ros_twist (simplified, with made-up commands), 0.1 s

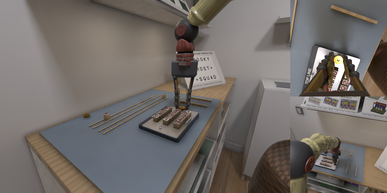R 442 142 54, 0 -1 -100, -73 -68 1, 23. Camera 68 533 261, 83 -47 -31, -50 -86 -3

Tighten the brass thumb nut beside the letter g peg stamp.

twist: {linear: {x: 0.000, y: 0.000, z: 0.000}, angular: {x: -0.02, y: 0.02, z: -1.67}}
gripper: {position: 0.016}
